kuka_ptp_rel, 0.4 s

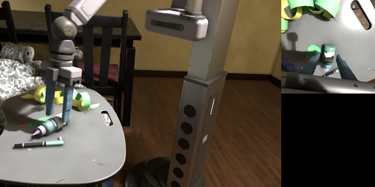R joints -80 78 55 5 38 -21, 146 584 688, -2 17 -99, -99 -13 0, 60. Torso joints 791. Camera -469 992 1108, 53 -74 -42, -79 -61 8

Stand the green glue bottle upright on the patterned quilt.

PTP_REL {A1 -0.14, A2 4.58, A3 -5.61, A4 -0.17, A5 1.30, A6 0.34}
GRIP(55.5)
